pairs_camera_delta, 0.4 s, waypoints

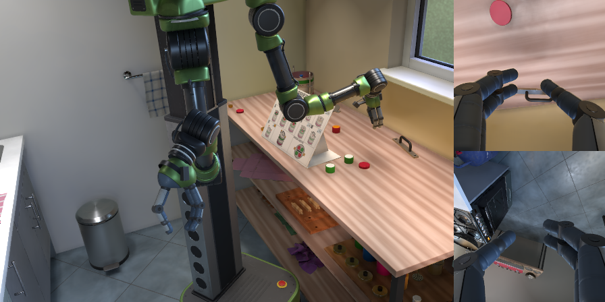R -107 169 975, 6 100 -5, 83 -2 55, 36, tips 0 -27 145, 12 26 147, -12 26 147. L 652 -124 1893, 26 86 44, -7 -44 89, 30, tips 0 24 145, 12 -23 147, -12 -23 147. Base. Camera 1762, -9 -89 -45

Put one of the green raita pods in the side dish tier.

R: position x=+0 y=+0 z=+0 grip=+1 thumb thumb_x=+0 thumb_y=+0 thumb_z=+0 index index_x=+0 index_y=+0 index_z=+0 middle middle_x=+0 middle_y=+0 middle_z=+0 | L: position x=-105 y=+101 z=+24 rotation rx=-1.1 ry=-8.1 rz=+7.2 grip=+1 thumb thumb_x=+0 thumb_y=+0 thumb_z=+0 index index_x=+0 index_y=+0 index_z=+0 middle middle_x=+0 middle_y=+0 middle_z=+0 | base forward=+0 left=+0 turn_left=+0.0
